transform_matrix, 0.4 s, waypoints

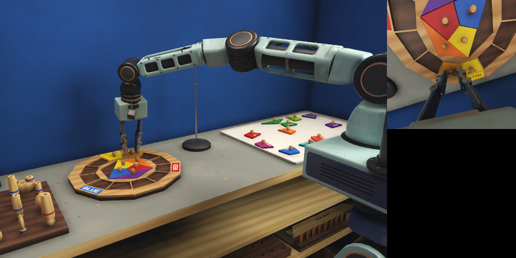R 675 358 46, 21 -1 -98, 9 100 1, 29. Base. Camera -357 744 448, 81 -51 -30, -53 -85 -2
matrix: -0.974 0.093 0.207 0.675 0.093 0.996 -0.013 0.358 -0.207 0.007 -0.978 0.046; gripper: 0.029
base: 0.000 0.000 0.000

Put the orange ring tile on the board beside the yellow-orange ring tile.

matrix: -0.973 0.090 0.212 0.641 0.089 0.996 -0.013 0.323 -0.212 0.006 -0.977 0.084
